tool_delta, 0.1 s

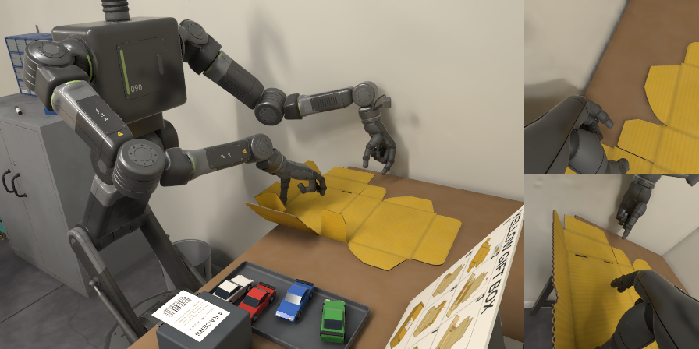R 82 556 1053, 15 99 6, 93 -16 34, 96, tips 15 -12 123, 24 106 124, 6 106 125, -10 40 67, -21 39 60. L 314 527 1169, -37 85 -38, -88 -46 -16, 32, tips 15 -14 124, 15 -79 126, 6 -43 74, -10 -40 66, -22 -39 60. Base. Camera 1390, -2 41 91, 100 5 0

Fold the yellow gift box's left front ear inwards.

R499499514496500499500t500500500i500500500m500501500r500500500l500500500 L490485527500500499501t500500500i500500500m500500500r500500500l501500500
